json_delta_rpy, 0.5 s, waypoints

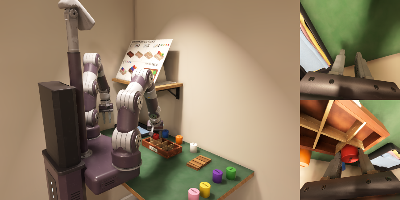R 450 68 58, 37 36 -85, -70 71 0, 43. L 287 393 102, 3 -3 -100, -86 51 -4, 27. Base. Camera -412 -913 613, 62 75 -24, 77 -64 0

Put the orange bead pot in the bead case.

{"right": {"position": {"x": 0.4, "y": 0.2, "z": 3.0}, "grip": 0.62}, "left": {"position": {"x": 0.1, "y": 0.1, "z": -0.1}, "rotation": {"roll": 0.1, "pitch": 0.0, "yaw": 0.0}}}
